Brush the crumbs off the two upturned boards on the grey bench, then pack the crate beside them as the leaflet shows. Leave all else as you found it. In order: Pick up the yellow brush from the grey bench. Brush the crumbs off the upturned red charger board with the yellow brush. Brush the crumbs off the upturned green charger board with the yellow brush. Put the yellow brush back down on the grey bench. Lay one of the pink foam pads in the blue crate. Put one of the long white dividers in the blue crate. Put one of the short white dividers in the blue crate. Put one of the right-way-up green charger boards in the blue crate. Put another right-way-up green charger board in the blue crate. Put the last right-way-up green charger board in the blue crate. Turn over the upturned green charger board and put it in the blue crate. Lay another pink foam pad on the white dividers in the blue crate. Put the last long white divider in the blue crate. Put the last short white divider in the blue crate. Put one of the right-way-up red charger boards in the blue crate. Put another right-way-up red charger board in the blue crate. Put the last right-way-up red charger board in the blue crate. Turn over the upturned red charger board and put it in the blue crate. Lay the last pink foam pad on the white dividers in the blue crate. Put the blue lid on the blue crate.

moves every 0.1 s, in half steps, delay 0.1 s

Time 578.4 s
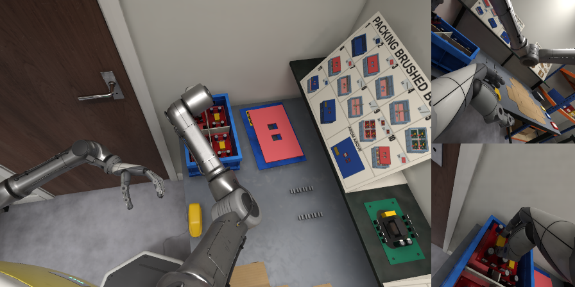C561 R477702402502600504483497599014t515530634i516570636m507548568r489546560e510667293 L441701314538520410408500461081t511497634i525401636m506400636r489400632e327684299

Rt501518495
Rt501518495
R502496497t501518495 L504500498502500501500
R504496498t501518495
Rt501518495
Rt501518495
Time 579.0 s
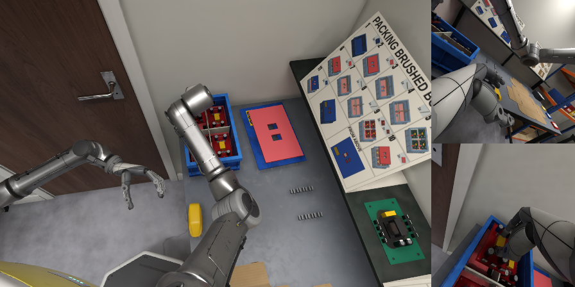C561 R477702402502600504484497599014t515530634i516570636m507548568r489546560e511667293 L442701314538521410408500462081t511497634i525401636m506400636r489400632e327684300

R499498497t501518495
Rt501518495
R499498497499500504500t501518495
R502500497497500508500t501518495
R504502498496500509500t501518495
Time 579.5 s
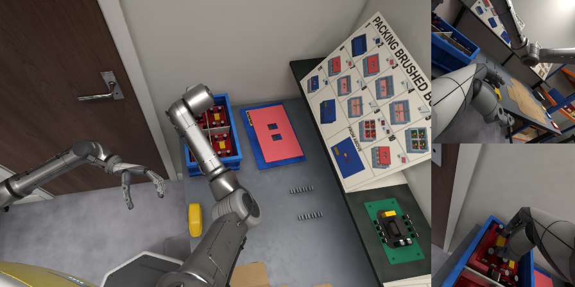C561 R477702401499600503484497599014t515530634i516570636m507548568r489546560e511667293 L442701314538521410408500462081t511497634i525401636m506400636r489400632e327684300

R504502498496500509500t501518495
R502500497498500511500t501518495
R502500497498500511500t501518495
R504502498496500509500t501518495
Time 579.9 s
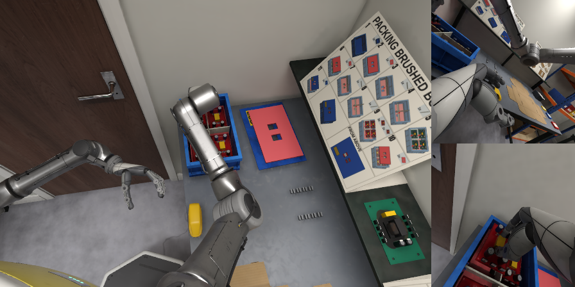C561 R477703401492600501484498599014t515530634i516570636m507548568r489546560e511667293 L442701314538521410408500462081t511497634i525401636m506400636r489400632e327684300

R501506498497500508500t501518495
R501526498t501518495
R499548497501500503500t501518495
R501558496t501518495
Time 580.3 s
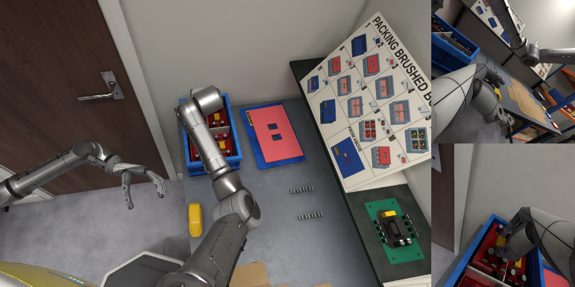C561 R477708401488599499484499599014t515530634i516570636m507548568r489546560e510668292 L442701314538521410408500462081t511497634i525401636m506400636r489400632e327684300

R499552497t501514496i502487496
R499534497t500505499i501495499
R499516497t500499500i500501500
R499504497
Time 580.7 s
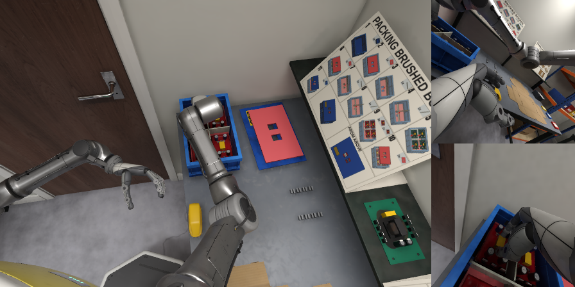C561 R477717401488599499484499599015t515529634i517571636m507548568r489546560e508670291 L442701314538521410408500462081t511497634i525401636m506400636r489400632e327684300

Rt500499500i500501500
R501498498
Rt500498500i500502500
R501494498
R499472497t500498500
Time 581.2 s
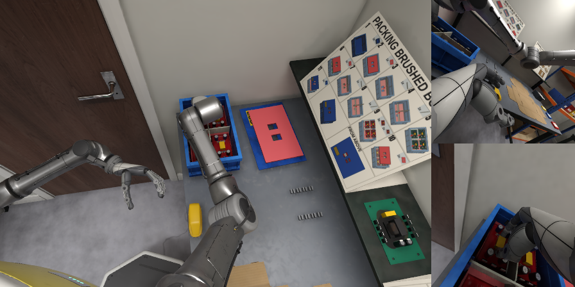C561 R477717401488599499484499599018t515527634i516573636m507548568r489546560e508670291 L442701314538521410408500462081t511497634i525401636m506400636r489400632e327684300

R502444497
R517422497499500497500t500498500i500503500m500499504r500498504
R535416495501500496500t500499500m500500506r500499506
R565438493501498491500m500500506r500499507
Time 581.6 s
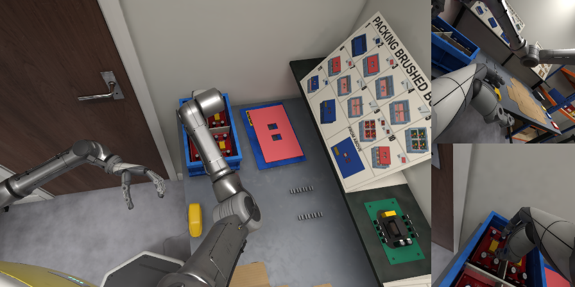C561 R480705401489599500484499599020t514525634i516576636m507548570r489545562e511668292 L442701314538521410408500462081t511497634i525401636m506400636r489400632e327684300

R592470492502498489500m500500507r500499506
R605492491503498488500m499499506r500499505
R608498490502498487500m499500502r500499504
R608498490502498487500m500500502
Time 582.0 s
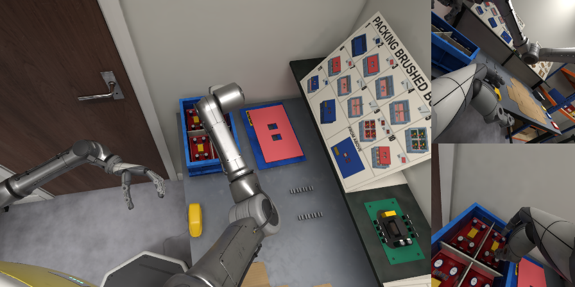C561 R502700399499600502482498598021t514525634i516577636m507547578r489544570e524663288 L442701314538521410408500461081t511497634i525401636m506400636r489400632e327684300

R605498491503498488500m500500502
R603510490504498486500m500500502
R602520491504498486500
R598536491503498485500
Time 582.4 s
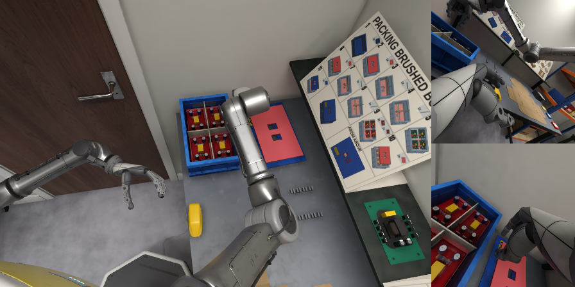C561 R524702398508600504480498598022t514525634i516577636m507547580r489544571e532660284 L442701314538521410408500461081t511497634i525401636m506400636r489400632e327684300

R590550491503498485500
R583562491504498486500
R579568490504498486500
R578570492504498486500
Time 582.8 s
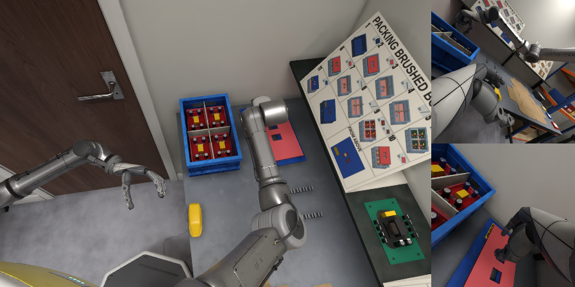C561 R543714396518598506479498598022t514525634i516577636m507547580r489544571e534660282 L442701314538521410408500461081t511497634i525401636m506400636r489400632e327684300

R574566494504498486500
R559552494503498488500
R541536493504500491500
R521518494
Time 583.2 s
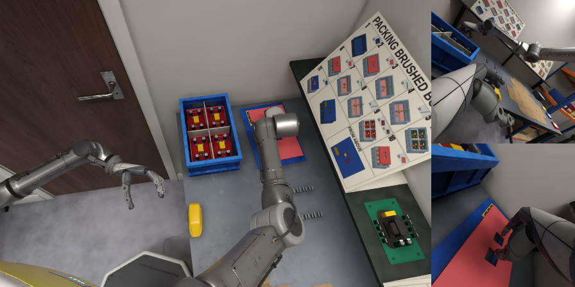C561 R557726396525596508477497597022t514525634i516577636m507547580r489544571e533659283 L442701314538521410408500461081t511497634i525401636m506400636r489400632e327684300

R505506496
R498500499
hold
hold
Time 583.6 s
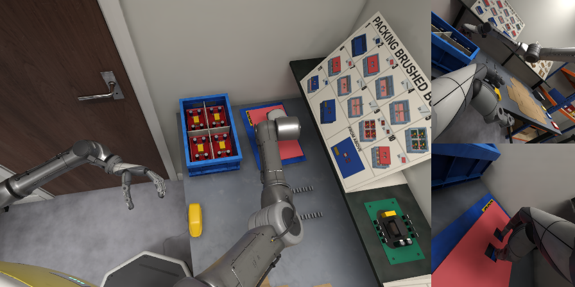C561 R558727396526596509478497597022t514525634i516577636m507547580r489544571e532660284 L442701314538521410408500462081t511497634i525401636m506400636r489400632e327684300

hold
R498496496
R499498497
R499504502
R498510506
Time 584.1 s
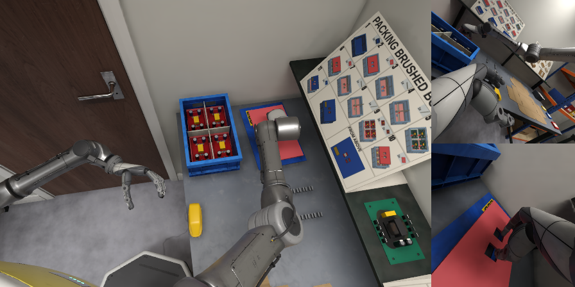C561 R558728396526596509478497597022t514525634i516577636m507547580r489544571e532660284 L442701314538521410408500462081t511497634i525401636m506400636r489400632e327684300

R498516506
R499518502t501502500i500497500
R497518498t501505500i500494500
R498512496t501505500i500494500
